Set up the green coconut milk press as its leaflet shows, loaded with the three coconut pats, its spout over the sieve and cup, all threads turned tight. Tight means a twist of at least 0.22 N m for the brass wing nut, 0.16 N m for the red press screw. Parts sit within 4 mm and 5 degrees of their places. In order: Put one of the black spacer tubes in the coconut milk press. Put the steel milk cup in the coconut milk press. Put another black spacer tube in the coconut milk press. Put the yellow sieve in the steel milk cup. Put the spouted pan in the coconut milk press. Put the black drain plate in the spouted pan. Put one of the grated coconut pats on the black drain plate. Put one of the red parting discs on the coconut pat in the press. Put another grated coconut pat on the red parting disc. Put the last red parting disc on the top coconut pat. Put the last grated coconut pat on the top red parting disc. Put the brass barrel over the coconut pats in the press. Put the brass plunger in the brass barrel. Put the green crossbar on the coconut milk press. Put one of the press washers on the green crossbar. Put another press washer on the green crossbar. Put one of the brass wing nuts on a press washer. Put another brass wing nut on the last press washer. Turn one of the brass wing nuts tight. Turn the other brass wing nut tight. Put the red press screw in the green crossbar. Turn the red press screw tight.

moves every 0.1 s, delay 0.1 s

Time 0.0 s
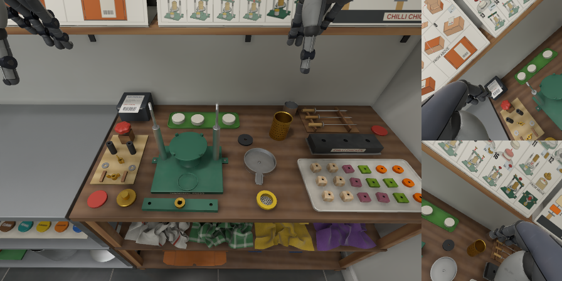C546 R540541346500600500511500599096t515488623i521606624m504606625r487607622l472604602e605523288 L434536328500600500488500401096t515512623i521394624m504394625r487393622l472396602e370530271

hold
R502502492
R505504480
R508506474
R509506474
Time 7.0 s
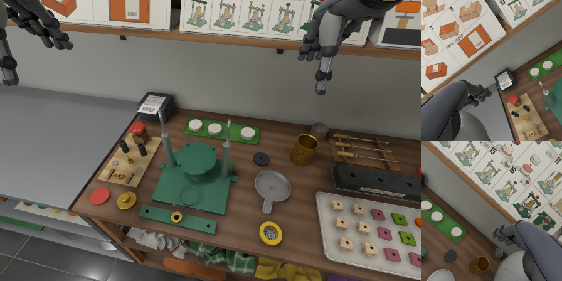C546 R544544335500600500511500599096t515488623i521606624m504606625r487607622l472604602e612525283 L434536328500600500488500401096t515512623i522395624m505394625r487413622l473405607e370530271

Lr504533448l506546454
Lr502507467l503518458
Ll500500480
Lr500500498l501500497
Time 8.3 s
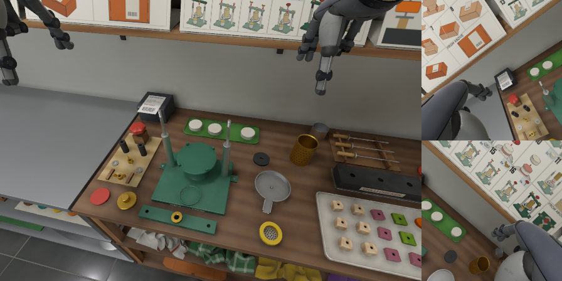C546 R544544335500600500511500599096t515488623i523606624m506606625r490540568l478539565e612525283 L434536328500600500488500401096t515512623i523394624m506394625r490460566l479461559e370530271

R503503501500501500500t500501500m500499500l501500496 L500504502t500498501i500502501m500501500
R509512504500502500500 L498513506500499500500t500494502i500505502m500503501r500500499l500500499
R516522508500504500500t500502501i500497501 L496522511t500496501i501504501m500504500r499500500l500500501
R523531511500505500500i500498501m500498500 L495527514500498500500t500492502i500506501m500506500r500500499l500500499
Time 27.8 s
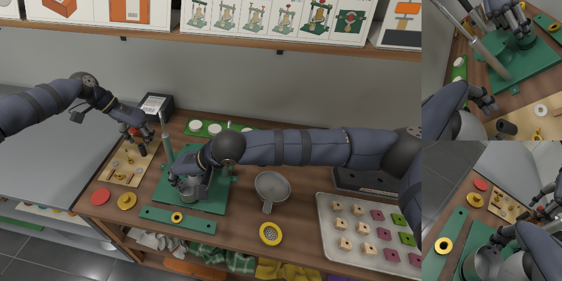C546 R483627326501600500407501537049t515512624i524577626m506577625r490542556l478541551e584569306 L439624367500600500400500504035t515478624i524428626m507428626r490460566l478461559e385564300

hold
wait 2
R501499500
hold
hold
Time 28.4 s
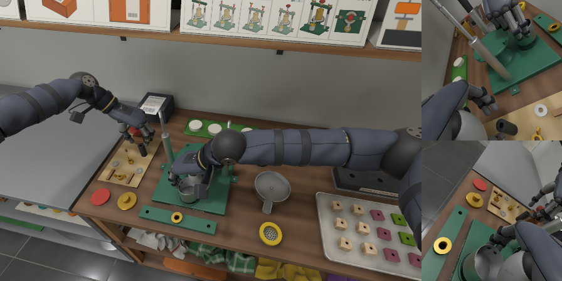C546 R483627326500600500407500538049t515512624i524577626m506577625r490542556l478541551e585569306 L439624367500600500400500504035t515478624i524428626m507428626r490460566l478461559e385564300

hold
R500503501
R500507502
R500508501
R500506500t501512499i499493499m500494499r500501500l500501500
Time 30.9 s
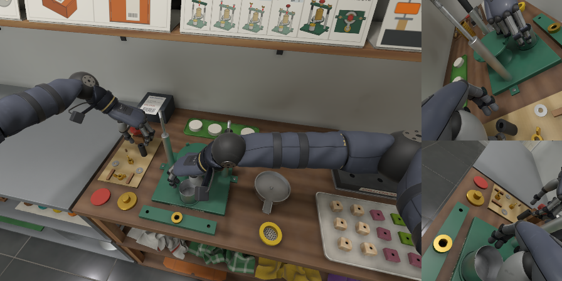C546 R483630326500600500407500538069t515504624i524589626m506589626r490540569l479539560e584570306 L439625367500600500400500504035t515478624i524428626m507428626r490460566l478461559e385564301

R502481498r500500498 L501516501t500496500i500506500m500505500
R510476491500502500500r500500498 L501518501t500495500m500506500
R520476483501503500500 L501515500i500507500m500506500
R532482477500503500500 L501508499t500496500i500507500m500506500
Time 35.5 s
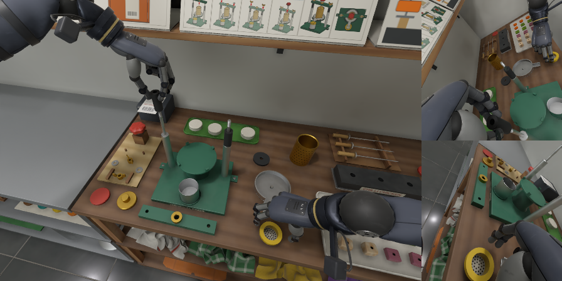C546 R540632298500600501415499553071t515504624i524590626m506590626r491540566l479539560e633565257 L467570353502600498401502487013t514470624i525443626m506441625r490457556l478458551e386542301

L500504500
L500504500
L500504500t503487496
L500504499
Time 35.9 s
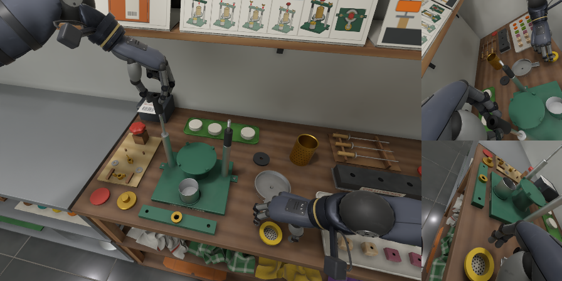C546 R539632298500600501415499553071t515504624i524590626m506590626r491540566l479539560e633565257 L467572353503600497401502487013t514470624i525443626m506441625r490457556l478458551e386542301

hold
hold
hold
L500509500
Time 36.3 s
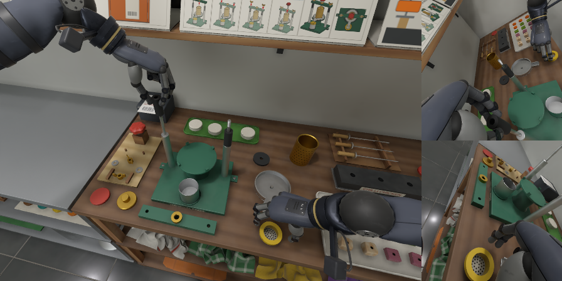C546 R539632298500600501415499553071t515504624i524590626m506590626r491540566l479539560e633565257 L467573353503600497401502487013t515469624i525442626m506441625r490457556l478458551e386543301

L500518500
L500524500
L500525500
L500525500e497507498
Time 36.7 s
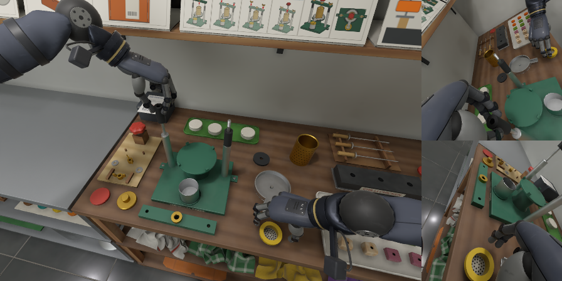C546 R540632298500600501415499553071t515504624i524590626m506590626r491540566l479539560e633565257 L467582353503600497401502487013t515469624i525442626m506441625r490457556l478458551e385547300

L500524500e498506499
L500520500e499506500
L500516500t502491498i498506498m500503499e499503499
Lt501497499i499502499m500501499e500503500
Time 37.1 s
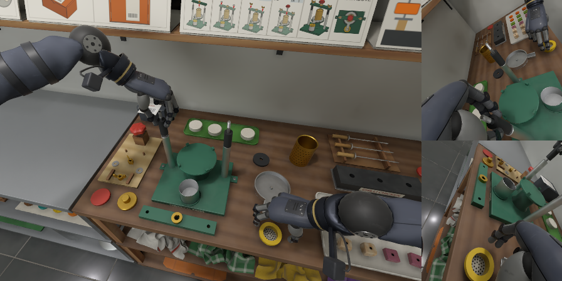C546 R540633298500600500415499553071t515504624i524590626m506590626r491540566l479539560e633565258 L467592353503600497401502487013t515470624i525442626m506441625r490457556l478458551e384549300

Lt500501500i500499500m500499500
Lt500502500i500498500m500498500
Lt500503500i500497500m500497500
Lt500504500i500496500m500496500
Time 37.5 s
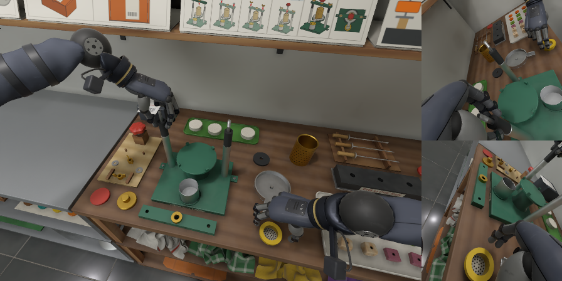C546 R540633298500600501415499553071t515504624i524590626m506590626r491540566l479539560e633565257 L467592353503600497401502487018t515472624i525440626m506438625r490457556l478458551e384550300

Lt500507500i500489500m500491500r500502504l501502503
Lt500503500i500491500l500501503
Li499494500r500502507l501502505
Lr500500504l500501503
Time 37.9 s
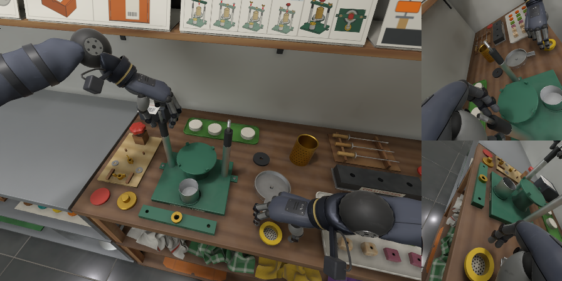C546 R539633298500600501415499553071t515504624i524590626m506590626r491540566l479539560e633565258 L467592353503600497401502487032t514477624i524430626m506430625r490459560l478460554e384550300

Lr500500502
Lr500500502l500500502
hold
Lr500500502
Lr500500502l501500502
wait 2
R499507500 L500490499r500501501
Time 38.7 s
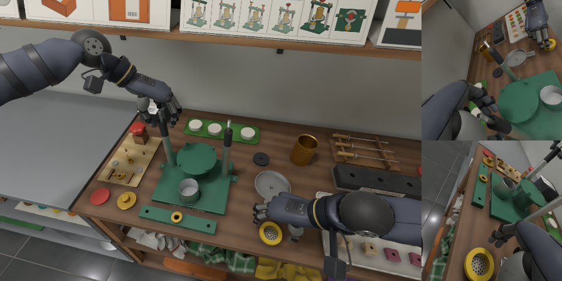C546 R539633298500600501415499553071t515504624i524590626m506590626r491540566l479539560e633565257 L467592353503600497401502487032t514477624i524430626m506430625r490459565l479461559e384550300

R498514500499499499500t500504500i500497500m500496500 L500479499
R499516499i500496500m500495500 L500474500
R500514499500500500500t500505500m500495500 L500473500
R500508500t500504500i500496500m500495500 L496472496500499501500
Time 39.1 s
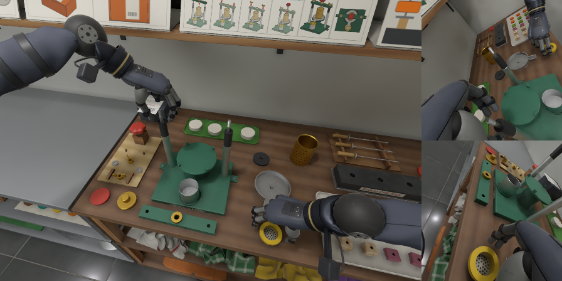C546 R539638298501600500415501553065t515507624i524587626m506586626r491540566l479539560e632568259 L467583353503600497401502487032t514477624i524430626m506430625r490460566l479460559e385547300

Rt500504500i500496500m500495500 L490472490500497501500e493487490
R499500499t500504500i500496500m500495500 L476484481500496500500
Rt500504500i500496500m500495500 L465499473501494500500
Rt500504500i500495500m500495500 L461517474501493500500
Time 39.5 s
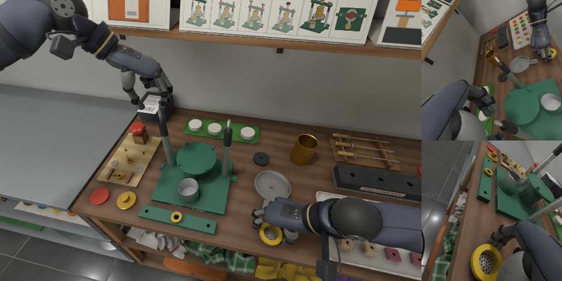C546 R539639298500600500415500553055t515511624i524582626m506581626r491540566l479539560e631568259 L459574347502600498402502482032t514477624i524430626m506430625r490460566l479460559e377544291

Rt500499500i500495500m500499500 L463531479500494501500
Ri500499500 L467540483499494501500
Rt500505500i500499500m500497499l500500499 L470542486500494501500
R501500500t501511499i500498499m500495498r499500497l500500497 L471543487500494501500
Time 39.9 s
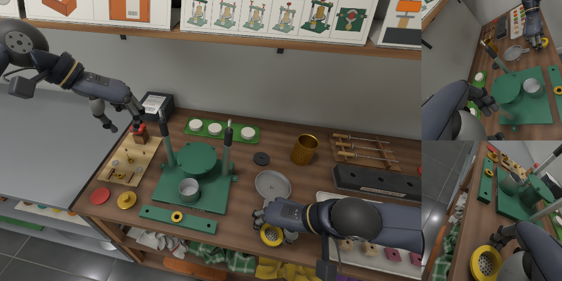C546 R539639298500600500415500553054t515510625i524579626m506579626r491540566l479539560e632568259 L444588338501600499404501472032t514477624i524430626m506430625r490460566l479460559e367551274

Rt501514498i499495499m500494498 L471544487500495500500
Rt501512499m500494499r500500497l500500497 L471545488500495500500
Rt500512499i499493500m500493499r500500497l501500498 L471545489501494501500
Rl501501498 L472545489501495501500
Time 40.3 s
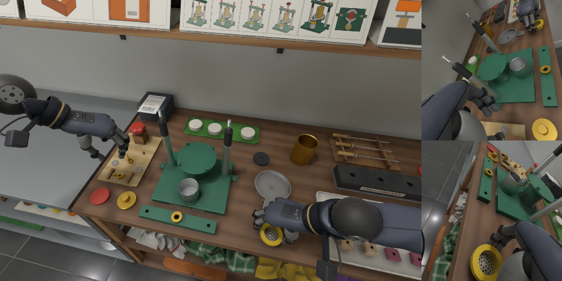C546 R539639298500600500415500553051t515513624i524580625m506578625r490540563l479540556e632568259 L432608333501600499407501464032t514477624i524430626m506430625r490460566l479460559e363555261

Rr500500497l501501498 L472545489500495500500
L472544489500495500500
Ri500495499r500501497l500500498 L474541490501495501500
L480533492500495501500
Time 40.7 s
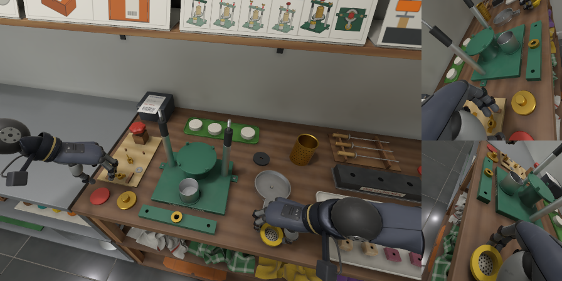C546 R539639298500600500415500553051t515513624i524579626m506578625r490540560l479541554e632568259 L419627328501600500410500457032t514477624i524430626m506430625r490460566l479460559e362555253

Rr500501498l500500498 L486523494500496501500
L493512497
hold
Rr499501499l500501499
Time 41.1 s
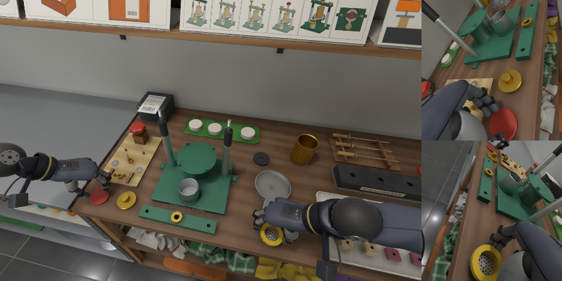C546 R539639298500600500415500553051t515513624i524579625m506578625r490541558l479541552e632568259 L414636326500600500412500453032t514477624i524430626m506430625r490460566l479460559e362555252

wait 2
Rt501512499r500501499
Lt501501500i500498500m500501500
Lt500508502i498490502m500508496
Lt500521502i496477501m499519479
Lt500528500i495472499m500525460
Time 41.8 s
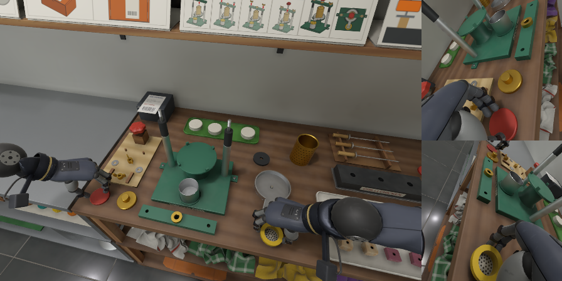C546 R539639298500600500415500553051t515513624i524579625m506578625r490542556l478542551e632568259 L414636326499600500412500453038t515481625i523423627m506435622r490460566l479460559e362555252

Lt501526497i495476496m501517459
Lt500517497i495487497m501505476
Lt500508498m500502491
Lm500500495
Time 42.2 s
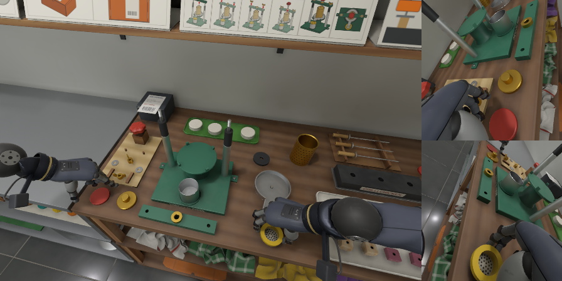C546 R539639298500600500415500553051t515513624i524579625m506578625r490542556l478542551e632568259 L414636326499600500412500453070t515511623i516396624m506456579r490460566l479460559e362555252

hold
R500498501 Lt500495501i500509501
R498490502500498500500 Lt500489501i500517499
R495481505500496500500 Lt500487501i500516496
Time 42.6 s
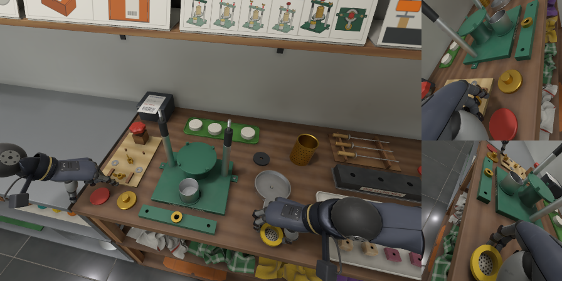C546 R539638298500600500415500553051t515513624i524579625m506578625r490542556l478542551e632567259 L414636326499600500412500453065t515509624i515401625m506456575r490460566l479460559e362555252

R487474512500495500500 Lt500489498i500513488
R479471520500494500500 Lt500490492i500505492
R470472523500494500500 Lt500491490i500503494
R465476522500495500500e475490543 Lt500497494i500501498
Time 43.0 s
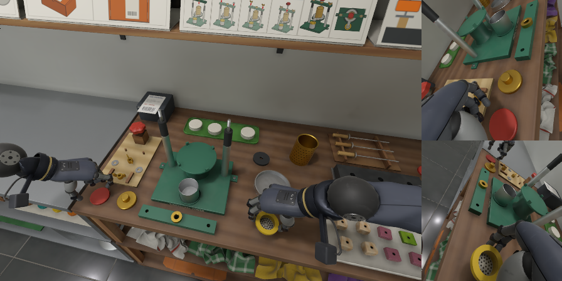C546 R532627305500600500411500546051t515513624i524579625m506578625r490542556l478542551e627563271 L414635326499600500412499453041t515493620i515417615m506456575r490460566l479460559e362555252

R460480517e470491544 Lt500497495i500501500
R457484514 Lt500497499i500504499m500500499r500500499
R455489513 Lt500498496i500500499r500499500
R454493514 Lt500498500i500502499
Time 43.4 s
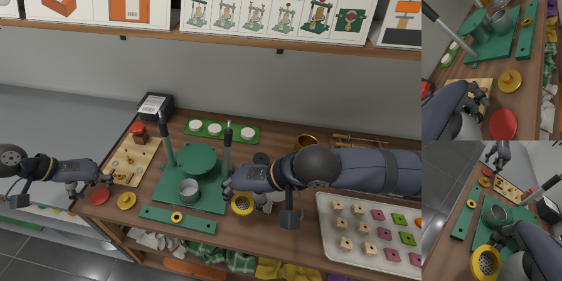C546 R514619312500600500409500542051t515513624i524579625m506578625r490542556l478542551e612561290 L414636326499600500412499453035t515488614i515420613m506456574r490460566l479460559e362555252

R455497515 Lt500500498i500498500
R456499517500499500500
R458501519500498500500
R462503519501497501500
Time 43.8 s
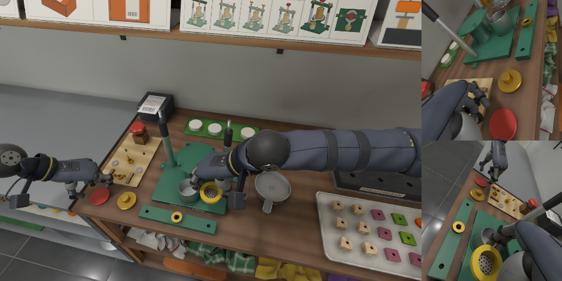C546 R495618319501600499409501541051t515513624i524579625m506578625r490542556l478542551e594563303 L414636326499600500412499453035t515488612i515419613m506456574r490459566l479460559e362555252

R472506515501497501500t502513499i499494500r500501499
R482507511501497500500
R492505505
R498502501
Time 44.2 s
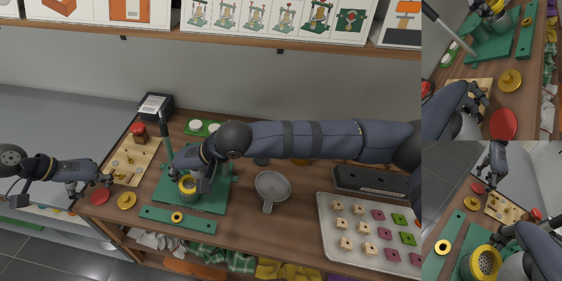C546 R483621325501600500407501538051t516513624i524579626m506578625r490543556l478542551e585564307 L414636326499600500412500453036t515488612i515418613m506456574r490459566l479460559e362555252

R500500500500500501500
hold
hold
R501505502499500500500
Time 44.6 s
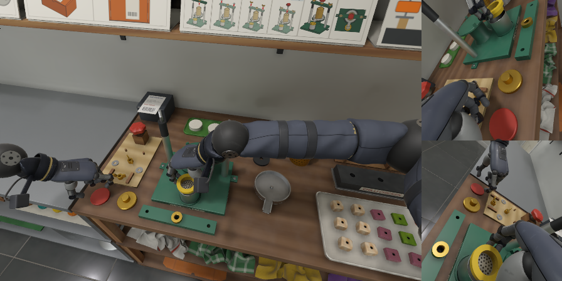C546 R483621325500600500407500538051t516513624i524579626m506578625r490543556l478542551e585565307 L414636326499600500412500453036t515488612i515418613m506456574r490459566l479460559e362555252

R501509504497500499500
R501509504 L500500500
R500508502
R500507500t500512499i499494499
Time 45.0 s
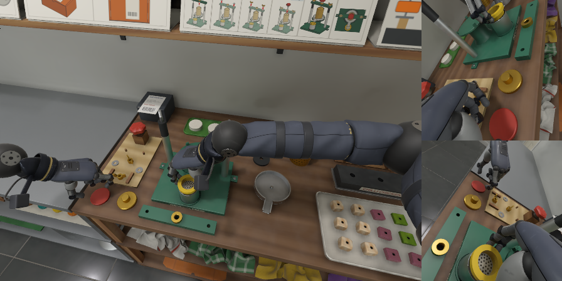C546 R484624326501600497407502537051t516513624i524579626m506578625r490543556l478542551e584566307 L414636326499600500412500453036t515488612i515418613m506456574r490459566l479460559e362555252

R500506500t500509499i499495499m500495499
R501504500t500503500i500499500m500498500
Rt500499500i500501500m500501500
Rt500498500i500502500m500502500
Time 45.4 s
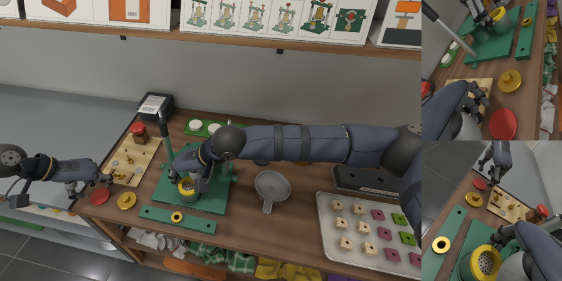C546 R484627327501600497407502537052t516512624i524580626m506578625r490543556l478542551e584567306 L414636326499600500412500453036t515488612i515418613m506456574r490459566l479460559e362555252

R500500500t500497500i500504500m500504500
Rt500496500i500505500m500504500
Rt500494500i500507500m500508500r500498504l500500503
Rm500507500r500499504l500499503
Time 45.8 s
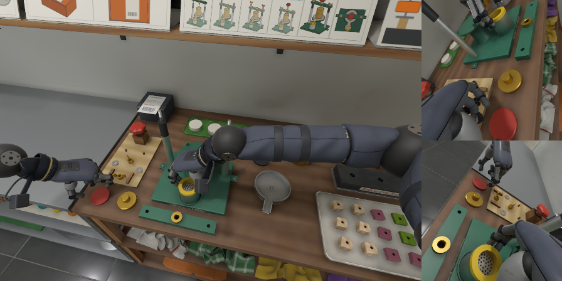C546 R484627327501600497407502538060t516508625i524584626m506582625r490543556l478542551e584567307 L414636326499600500412500453036t515488612i515418613m506456574r490459566l479460559e362555252

Rt499498500r500498507l501497504
Rl501498505
Rr500500504l500500503
Rr500500502l500500503
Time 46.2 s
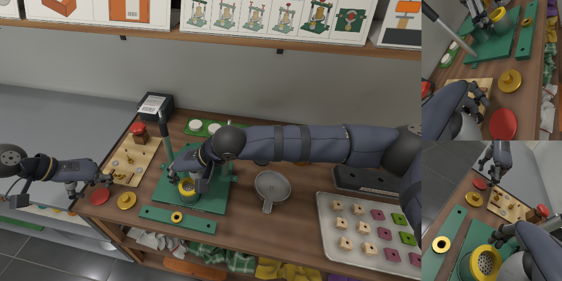C546 R484627327501600497407502538068t515505624i524588626m506589625r490540563l479539557e584567307 L414636326499600500412500453036t515488612i515418613m506456574r490459566l479460559e362555252

Rr500500502
hold
Rl500500501
Rr500500501
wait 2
R500489500
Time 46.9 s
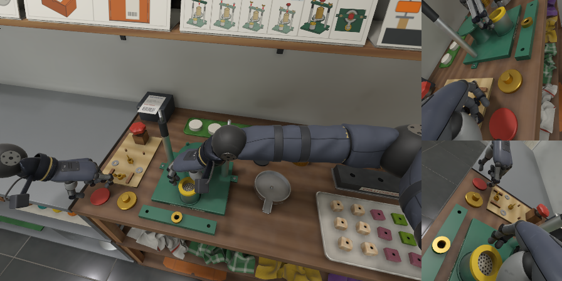C546 R484627327501600497407502538068t515505625i524588626m506589625r490540566l478539560e584567307 L414636326499600500412500453036t515488612i515418613m506456574r490459566l479460559e362555252

R500479500
R500476500
R500479499
R500487499
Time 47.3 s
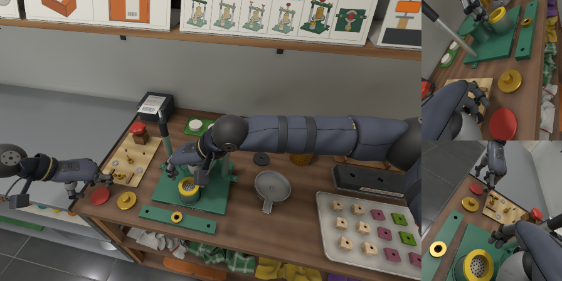C546 R484618327501600498407502538068t515505625i524588626m506589625r490540566l478539560e585562307 L414636326499600500412500453036t515488612i515418613m506456574r490459566l479460559e362555252

R500496500
hold
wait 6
Rt500499500i500503499
Rt500489500i500514497m500508499r500500503l501500501
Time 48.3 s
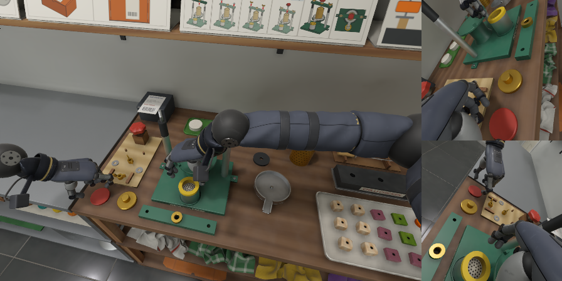C546 R483617327501600497407502538069t515505625i524589625m506589625r490540566l478539560e585562307 L414636326499600500412500453036t515488612i515418613m506456574r490459566l479460559e362555252

Rt500474495i499527491m499518496r498509529l501498513
Rt500466486i498534485m498529491r495542548l497520540
Rt501472484i497524487m498533484r497576538l492562539
Rt499483487i498515490r498576511l488584510
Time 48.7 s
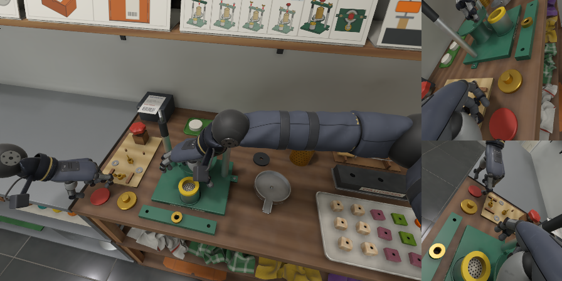C546 R483617327501600497407502538096t515471614i522623612m505618616r486579615l476559601e585562307 L414636326499600500412500453036t515488612i515418613m506456574r490459566l479460559e362555252

Rt500494494m499512492r502550491l492562488
Rt500497496l499526483
Rr501508495l501509491
R504498496500503500500t500500499
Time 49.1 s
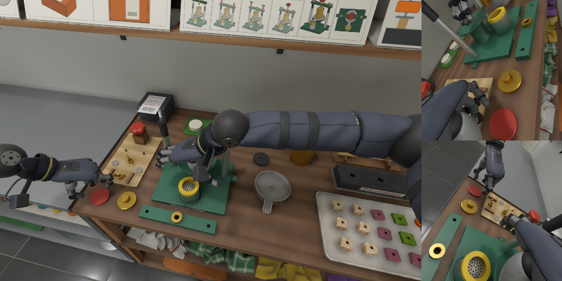C546 R483617327501600497407502537096t515464606i521629607m504630609r488629606l470620589e585562307 L414636326499600500412500453036t515488612i515418613m506456574r490459566l479460559e362555252

R512494488500508500500r500501499l500504496
R523490481500512500500t500502501i500499500m500499500r500498501l500501499
R533488475500514500500t500505504i500497502m500498501
R540491474500514500500t500502503i500500501m501500500r500497503l501498502
